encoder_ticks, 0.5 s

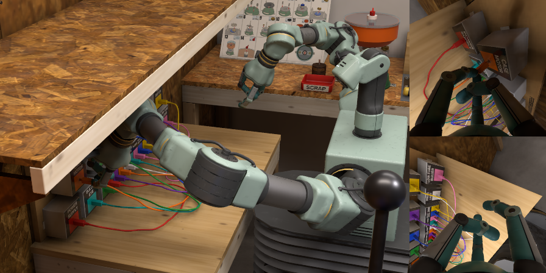R joints 146 64 -111 130 -116 109 37, 412 -317 134, 49 -9 -87, -85 15 -50, 29, tips 0 28 102, 17 10 146, -17 10 146. L joints 129 46 -114 92 -101 75 28, 618 261 133, 55 -14 -82, 84 11 54, 14, tips 0 -28 103, 7 -5 144, -7 -6 144. Torso joints 46. Base. Camera -33 1433 846, 28 -86 -42, -95 -30 -1
3713,2771,785,3523,725,3286,2474,29,0,28,102,17,10,146,-17,10,146,3517,2566,748,3094,895,2904,2365,14,0,-28,103,7,-5,144,-7,-6,144,46,0,0,2048

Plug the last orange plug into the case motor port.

3711,2770,784,3521,724,3284,2474,29,0,28,102,18,10,146,-18,10,146,3498,2539,754,3030,909,2902,2328,5,0,-28,103,-4,0,137,2,-4,140,46,0,0,2048
